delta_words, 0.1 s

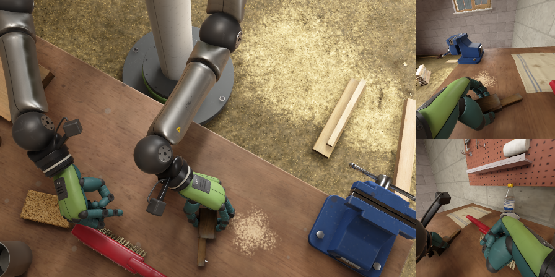R -172 793 56, 69 70 -21, -4 -26 -96, 0, tips 21 44 80, 18 48 125, 6 44 74, -10 40 66, -22 39 60. L 12 866 38, 0 86 -51, -100 4 6, 35, tips 15 -23 124, 23 -73 125, 6 -72 125, -10 -40 62, -21 -40 56. Camera 1766, 2 97 26, 100 -2 0

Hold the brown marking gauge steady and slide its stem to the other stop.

R right 0t501501500i499501500m500500500r500500500l500500500 L down 1 tipaway 0 close 15t504464486i498520495m499519493r500499496l500499497
